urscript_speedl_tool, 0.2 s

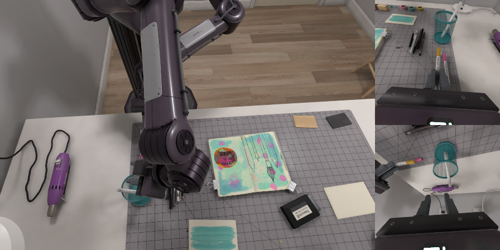R -133 520 136, -68 72 17, -14 10 -99, 34. L -132 656 321, 0 65 -76, -100 0 0, 10. Camera 718, 1 88 47, 100 -1 0

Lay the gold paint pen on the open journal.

speedl(in_tool([0.000, 0.000, 0.000, 0.00, 0.00, 0.00]), a=5) # right
rq_move(176) # right
speedl(in_tool([0.023, -0.075, 0.009, 0.03, -0.01, -0.03]), a=5) # left
rq_move(255) # left
